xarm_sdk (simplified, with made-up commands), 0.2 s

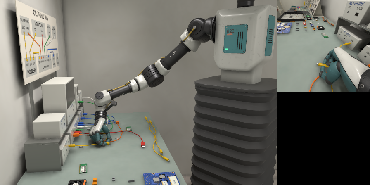R 370 -460 -3, -11 50 -86, 98 21 0, 0, tips 18 34 107, 19 54 108, 7 44 67, -9 40 60, -21 40 54. Base. Camera 984 336 470, -71 -67 -21, -69 73 0
arm.set_servo_cartesian([370.4, -459.8, -3.1, -179.9, -30.8, 102.0])
arm.set_gripper_position(2)
arm.move_thumb(18.3, 33.6, 106.8)
arm.move_index(18.8, 53.6, 108.2)
arm.move_middle(6.6, 44.0, 67.4)
arm.move_ring(-9.4, 40.4, 59.8)
arm.move_little(-21.0, 39.5, 54.1)
base.move(0.0, 0.0, 0.0)

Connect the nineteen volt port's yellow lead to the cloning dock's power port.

arm.set_servo_cartesian([369.6, -454.5, 3.3, -179.8, -30.9, 101.7])
arm.set_gripper_position(1)
arm.move_thumb(18.3, 44.6, 101.3)
arm.move_index(21.0, 42.1, 101.8)
arm.move_middle(6.6, 44.0, 64.4)
arm.move_ring(-10.0, 40.5, 58.0)
arm.move_little(-20.8, 40.0, 52.7)
base.move(-0.1, -0.2, 0.0)
